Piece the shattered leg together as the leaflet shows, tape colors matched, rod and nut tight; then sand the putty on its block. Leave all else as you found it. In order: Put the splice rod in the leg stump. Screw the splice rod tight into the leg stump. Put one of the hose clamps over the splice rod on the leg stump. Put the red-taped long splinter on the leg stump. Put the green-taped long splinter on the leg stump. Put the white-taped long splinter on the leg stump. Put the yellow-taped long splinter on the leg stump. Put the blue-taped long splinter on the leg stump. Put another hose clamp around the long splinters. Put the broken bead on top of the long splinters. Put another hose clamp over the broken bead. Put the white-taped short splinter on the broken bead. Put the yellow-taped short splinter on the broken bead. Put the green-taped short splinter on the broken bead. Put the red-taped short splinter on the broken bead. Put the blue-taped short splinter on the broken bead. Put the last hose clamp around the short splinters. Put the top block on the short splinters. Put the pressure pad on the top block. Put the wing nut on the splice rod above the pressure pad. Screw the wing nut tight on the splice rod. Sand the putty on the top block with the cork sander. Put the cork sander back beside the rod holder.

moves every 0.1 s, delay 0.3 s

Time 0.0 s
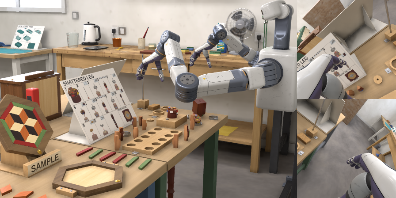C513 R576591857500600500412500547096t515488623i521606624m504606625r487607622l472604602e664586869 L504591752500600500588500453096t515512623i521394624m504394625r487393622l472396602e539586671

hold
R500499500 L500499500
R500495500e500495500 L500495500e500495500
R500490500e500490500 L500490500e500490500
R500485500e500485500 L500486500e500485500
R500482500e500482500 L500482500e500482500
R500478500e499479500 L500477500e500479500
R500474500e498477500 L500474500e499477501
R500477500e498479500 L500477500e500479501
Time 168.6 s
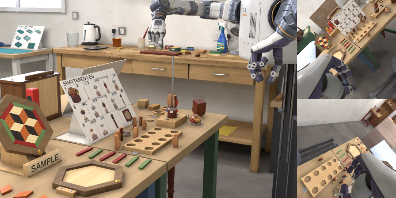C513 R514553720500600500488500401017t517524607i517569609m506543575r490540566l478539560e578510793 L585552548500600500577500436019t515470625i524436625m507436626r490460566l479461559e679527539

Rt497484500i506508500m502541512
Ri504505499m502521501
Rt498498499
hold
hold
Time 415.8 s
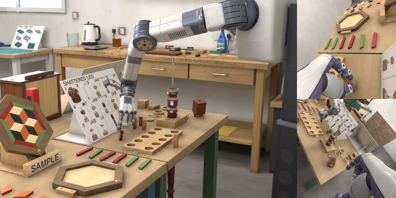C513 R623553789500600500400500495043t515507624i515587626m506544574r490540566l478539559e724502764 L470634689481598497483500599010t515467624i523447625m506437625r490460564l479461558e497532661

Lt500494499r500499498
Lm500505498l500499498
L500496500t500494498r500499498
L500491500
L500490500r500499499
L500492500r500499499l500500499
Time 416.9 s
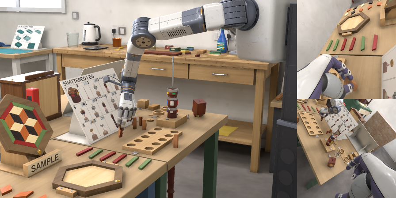C513 R623553789500600500400500495043t515507624i515587626m506544574r490540566l478539559e724502764 L470630689481598497484500599009t515467624i524448625m506437626r490458558l478459553e496529660

L501496500500499500500r500500499
L502489501500496500500t500492498
L508480506500493500500
L518474513500490500500t500492498m500507497r500499499
L527471520500487500500
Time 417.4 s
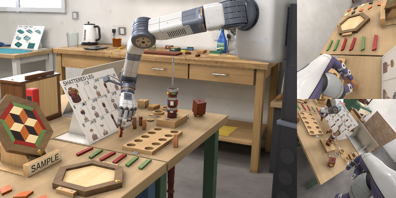C513 R623553789500600500400500495043t515507624i515587626m506544574r490540566l478539559e724502764 L470629689481598497483500599009t515467624i524448625m506437626r490457557l478458552e495529660

L534471523500485500500
L536472525500485500500
L536473525500486500500
L537472526501486499500
L537472525501485499500e503488513
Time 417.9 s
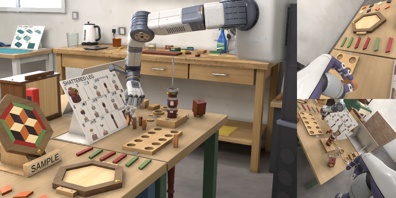C513 R623553789500600500400500495043t515507624i515587626m506544574r490540566l478539559e724502764 L482615697482598493462499592009t515466625i524448625m507437626r490457556l478458551e495522662

L536472525500485500500
L536472525500486500500
L536472525500486500500
L535472524500485499500
L536472525501485499500
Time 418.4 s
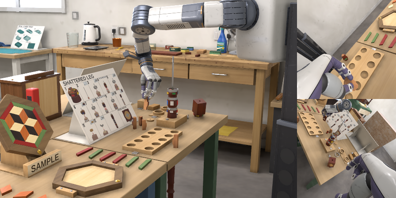C513 R623553789500600500400500495043t515507624i515587626m506544574r490540566l478539559e723501764 L499602709484598490441499581009t515466625i524448625m507437626r490457556l478458551e496517667

L536472525501486500500
L536472525500486500500
L537471526500485500500
L536472525501485500500
L536472525501485500500
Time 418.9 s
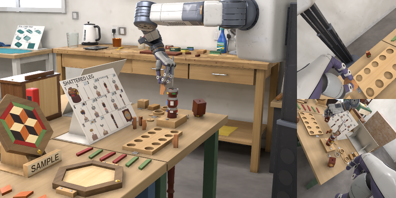C513 R623553789500600500400500495043t515507624i515587626m506544574r490540566l478539559e723501764 L518587722487598487423498563009t515466625i524448625m507437626r490457556l478458551e499512673

L535474526500485500500
L534476529500484500500
L527485535501482500500e514493520
L515499542501479500500
L502514543500480500500
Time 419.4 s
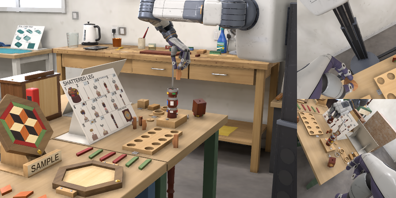C513 R623553789500600500400500495043t515507624i515587626m506544574r490540566l478539559e723501764 L537573735490598484409497541009t515466625i524448625m507437626r490457556l478458551e503507681

L490524538500483500500
L484528532501486500500
L483527526501488501500
L485524520501490501500
L487520514501492501500
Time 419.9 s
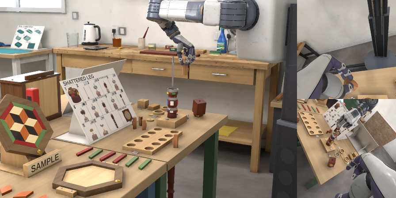C513 R623553789500600500400500495043t515507624i515587626m506544574r490540566l478539559e723502764 L544573755496598481400497508009t515466625i524448625m507437626r490457556l478458551e512510692

L489516507501495501500
L490512498
L491509491
L492507487
L494506487
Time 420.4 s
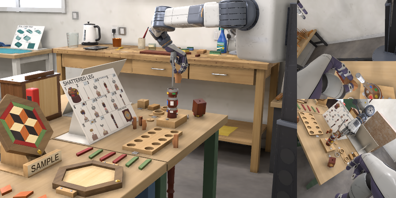C513 R623553789500600500400500495043t515507624i515587626m506544574r490540566l478539559e724502764 L537585765498598481400496491009t515466625i524448625m507437625r490457556l478458551e517518697

L496504490
L497503494
hold
L500501499
hold
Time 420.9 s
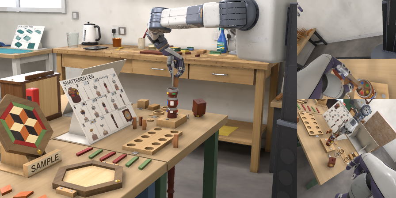C513 R623553789500600500400500495043t515507624i515587626m506544574r490540566l478539559e724502764 L533588759498598482400496491009t515466625i524448625m507437625r490457556l478458551e513519693

hold
L500499499500498501500
L500499498501497502500
L499499498501498502500
L499500498
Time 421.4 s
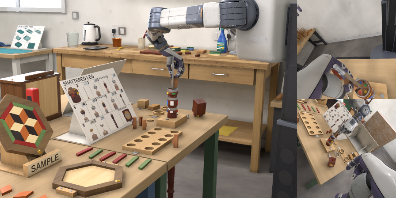C513 R623553789500600500400500495043t515507624i515587626m506544574r490540566l478539559e724502764 L533589759498598482400496491009t515466625i524448625m507437625r490457556l478458551e512519692

L499500498
L499500498
L499501499
L500502500t501492497m499507497
L500503500
